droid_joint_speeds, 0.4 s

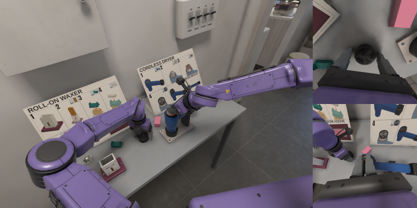R joints 127 14 68 104 68 49 50, 516 114 186, 55 45 -70, 63 -78 0, 11. L joints 116 52 53 101 78 86 -5, 513 268 21, 0 0 -100, -37 -93 0, 76. Torso joints 662. Base. Camera 58 213 640, 74 -5 -67, -15 -99 -8

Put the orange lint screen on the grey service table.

[0.14, 0.37, -0.07, 0.35, -0.05, 0.05, 0.03, 1.00, 0.24, 0.05, -0.02, 0.14, -0.16, 0.17, 0.48, 0.19, -0.001, 0.000, 0.000, 0.000]
